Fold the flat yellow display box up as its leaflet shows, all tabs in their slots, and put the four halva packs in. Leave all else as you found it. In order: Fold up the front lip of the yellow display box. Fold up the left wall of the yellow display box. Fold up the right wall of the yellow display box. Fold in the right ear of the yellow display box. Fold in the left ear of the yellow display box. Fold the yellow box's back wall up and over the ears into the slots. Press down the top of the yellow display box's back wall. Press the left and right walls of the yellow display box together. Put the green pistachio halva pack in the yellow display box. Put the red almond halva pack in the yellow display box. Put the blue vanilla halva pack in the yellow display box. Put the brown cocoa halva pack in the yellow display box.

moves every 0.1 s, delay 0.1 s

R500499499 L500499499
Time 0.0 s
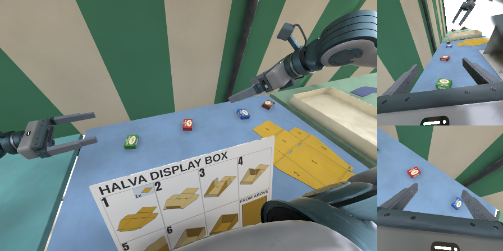C545 R554559364467573559574482564128e653515289 L415579337587514547547504412128e350602227 E482546

R500497499 L500497499
R500493499e500493501 L500493499e500494501
R501486499e500486501 L500486499e500486501
R501478499e500478501 L500478499e500479501
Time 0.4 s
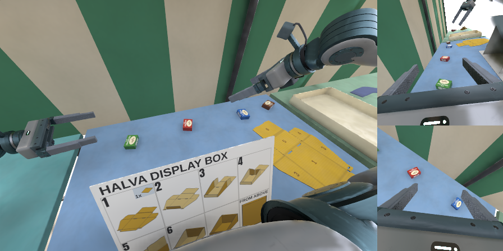C545 R554558364467573559574482564128e653515289 L415578337587514547547503412128e350602227 E482546

R501471498e499472499 L500471499e500474502
R500467498e499468499 L501467499e499472503
R500468499e499469499 L500468499e499472502
R500471499e499471500 L500471499e500473501
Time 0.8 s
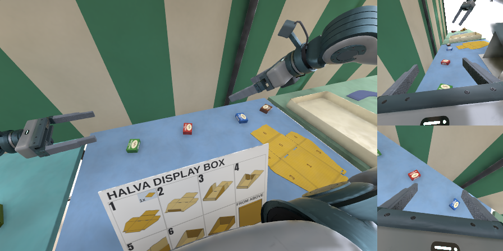C545 R554557364467573559574482564128e653515289 L415577337587514547547503412128e349602227 E482546

R501473499e499473501 L500473499e500474501
R501473499e500473501 L500473499e500474501
R501473499e500473501 L501473499e501474501
R500472499e499471501 L500472499e501474501
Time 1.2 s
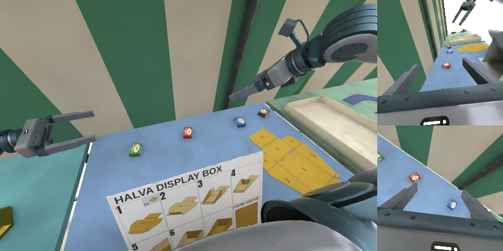C545 R554557364467574559574482564128e653514289 L415577337587514547547503412128e349602227 E482546

R500472499e499471500 L500472499e500473501
R500473499e499473501 L500474499e500475501
R500475499e500474501 L500475499e500476501
R500475499e500474501 L501475499e501476501
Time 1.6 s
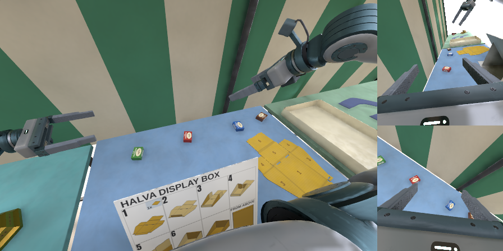C545 R554557364467573559574482564128e653514289 L415577337587514547548503412128e349602227 E482546

R501476499e500474501 L501475499e501475500
R501479498e501477502 L500479498e502477499
R501486498e500484502 L500486498e502484499
Re500492502
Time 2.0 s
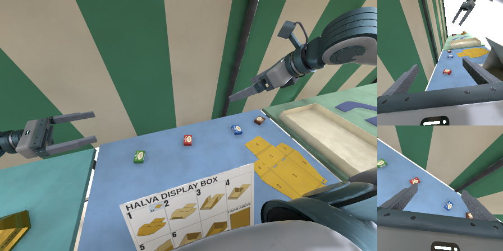C545 R554558364467573559574482564128e653515289 L415578337587514547547504412128e349602227 E482546

R500497499
hold
R500498499
hold
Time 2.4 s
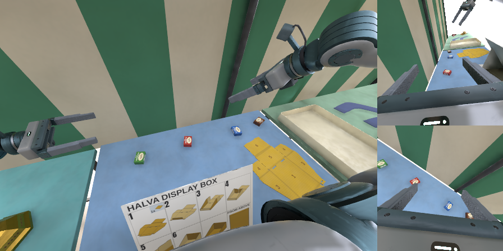C545 R554559364467574559575482564128e653515289 L415579337587514547547503412128e350602226 E482546

hold
B500499500
B498496501
B495491502
L502498499 B492485503
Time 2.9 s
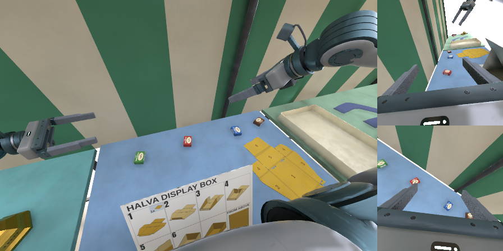C545 R554559364467574559574482564128e654515289 L415579337587514547547503412128e350602226 E482546

B490480504
B487475505
B485470506
B483465507
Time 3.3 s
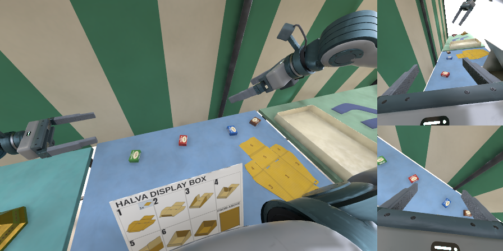C545 R554559364467574559574482564128e654515289 L415579337587514547547503412128e350602226 E482546

B481461508
B478457509
B476453509
B475449510
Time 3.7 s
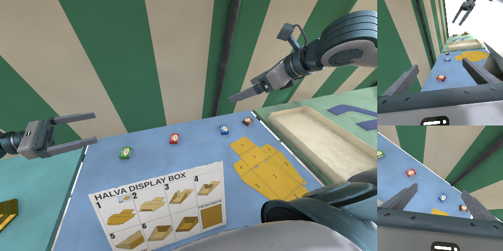C545 R554559364467574559574482564128e651515289 L415579337587514547547503412128e347602227 E482546

B474446511
B472443512
B470440512
B470438512
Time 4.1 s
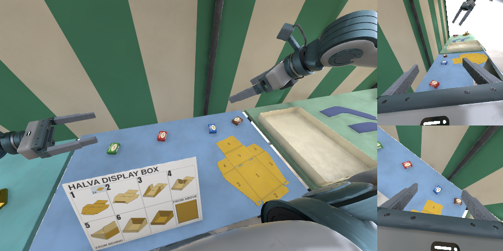C545 R554559364467574559574482564128e650515289 L415579337587514547547503412128e346602228 E482546

B469437512
B468436513
B468435513
B468434513
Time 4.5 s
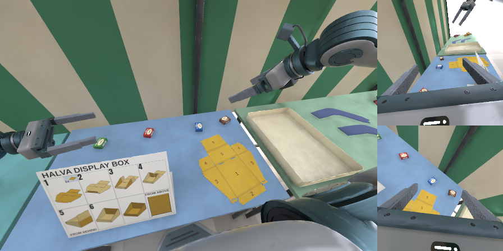C545 R554559364467573559574482564128e650515289 L415579337587514547547503412128e346602228 E482546

B467434513
B467435514
B468436513
B469437512
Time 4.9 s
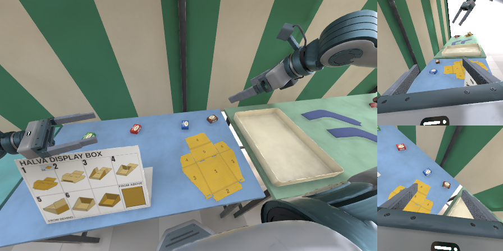C545 R554559364467573559575482564128e653515289 L415579337587514548548504412128e349602227 E482546

B470438512
B471440512
B472443512
B473446511
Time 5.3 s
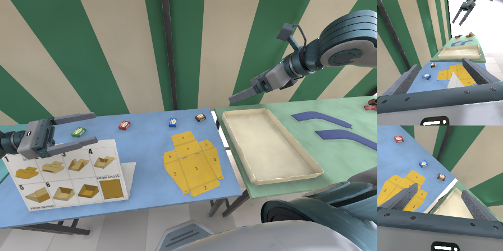C545 R554559364467573559575482564128e650514289 L415579337587514548548504412128e346602228 E482546

B475450510
B477453509
B479457509
B481461508
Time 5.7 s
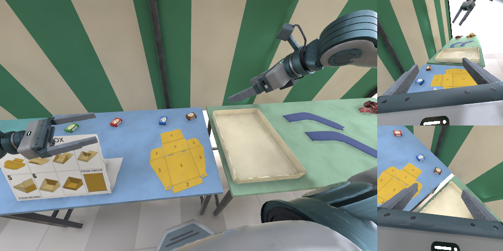C545 R554559365467573559574482564128e653515289 L415579337587514548548504412128e349602227 E482546

B483466507
B485470506
B487475505
B489480504
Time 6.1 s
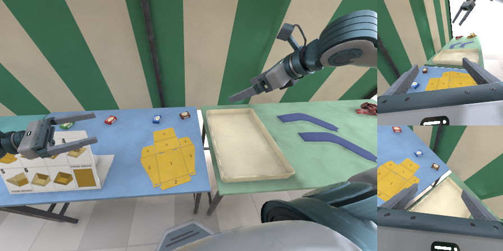C545 R554559365467573559575482564128e651515289 L415579337587514548548504412128e348602227 E482546

B492485503
B495490502
hold
hold
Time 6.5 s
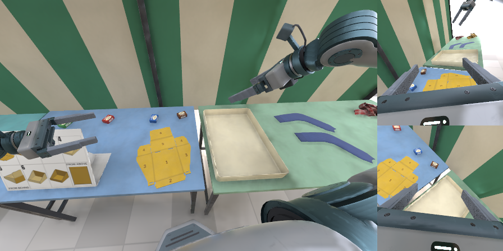C545 R554559365467573559574482564128e652514289 L414579337587514548548504412128e349602227 E482546

hold
hold
hold
hold
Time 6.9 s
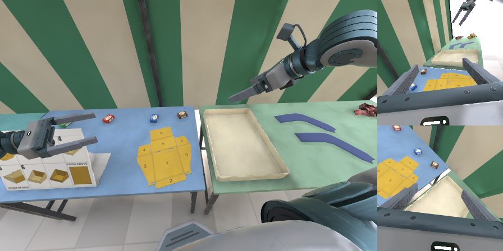C545 R554559364467574559574482564128e654515289 L415579337587514547547503412128e350602227 E482546

hold
hold
hold
E505504
E525520
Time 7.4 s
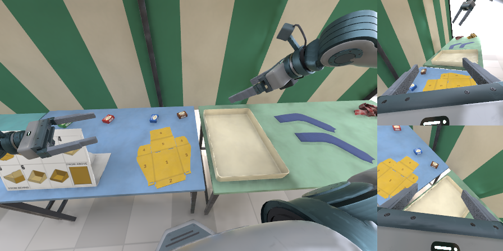C545 R554559364467573559575482564128e653515289 L415579337587514547547503412128e350602227 E483546

E550540
E566553
E560549
hold
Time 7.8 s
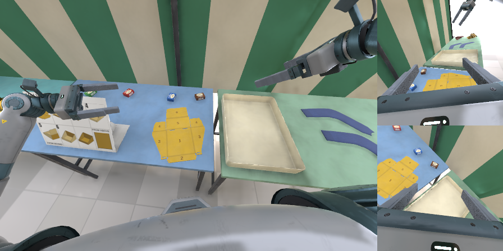C554 R579557354479573565586482548128e661512260 L437577355595514529529504404128e351600260 E494555

hold
hold
hold
hold
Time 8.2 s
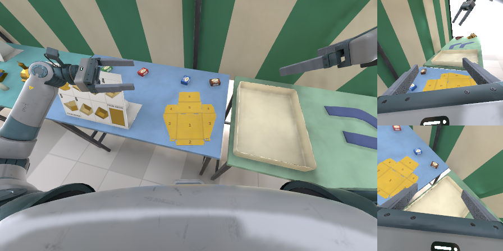C559 R589556348486573566590482540128e663511247 L448576362597514520520504402128e354599275 E499559

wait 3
R500498500
R500497502502501502500
R500496505503501503500
R499494508505502505500e502507500
R499492511507503506500e502506499
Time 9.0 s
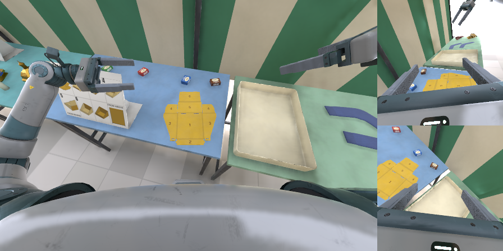C559 R589555349485572568590483539128e663513247 L448576362597514520520503402128e354599275 E499559

R499489513508503508500e502508498
R498486516510503509500e504513499
R498484518511503511500e504516500
R497482519512503512500e505518500
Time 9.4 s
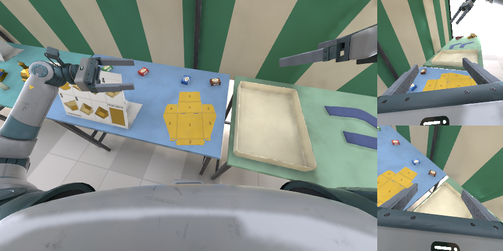C559 R589552354481565574593487535128e664515246 L448576362597514520520504402128e354599275 E499559

R495480520513503514500e505519501
R494478520514502516500e504522502
R492475519515501517500e505526503
R490473518516499518500e505528503
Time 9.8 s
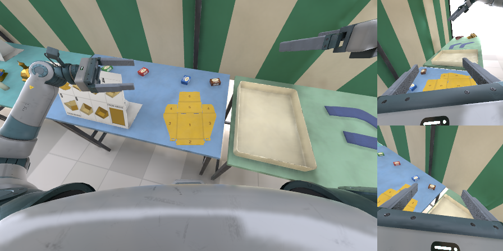C559 R588546361475550583595498530128e665522246 L448576362597514520520503402128e354599275 E499559

R487471516516498519500e505531506
R484471513516496520500e504532507
R480470509516493520500e503536510
R476471504516491520500
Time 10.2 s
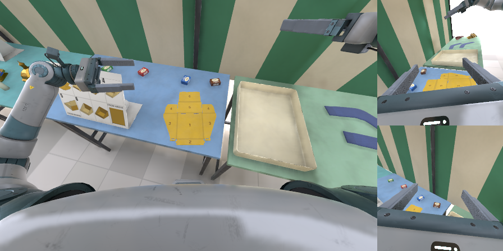C559 R584537367465527590594513533128e667531248 L448576362597514520520503402128e354599275 E499559

R471472499516488519500
R467474494514486519500e501537517
R463477489513483518500e499538518
R458480483512480516500e497537521
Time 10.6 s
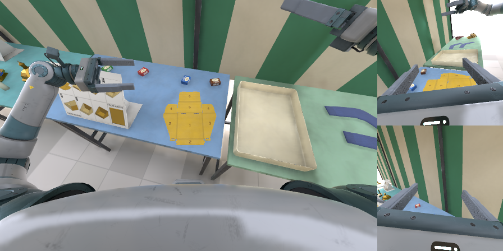C559 R574527368451501587584526547128e668543252 L448576362597514520520504402128e354599275 E499559

R454486477511477514500e495537523
R450492471509474511500e492536526
R447499466507473508500e491534528
R445506461505471505500e489532530
